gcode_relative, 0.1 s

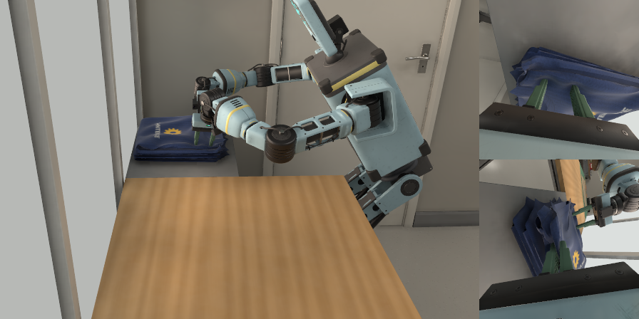R 628 -116 70, -3 94 -35, -1 35 94, 5. L 626 102 68, 16 -33 -93, 99 11 13, 45. Base. Camera 610 1840 874, -6 -89 -45, -100 5 3

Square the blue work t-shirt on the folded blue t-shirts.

T1 G91 G1 X-0.2 Y1.0 Z-0.1 A0.0 B0.0 C0.0 S0.0
T2 G91 G1 X-0.5 Y1.2 Z-0.3
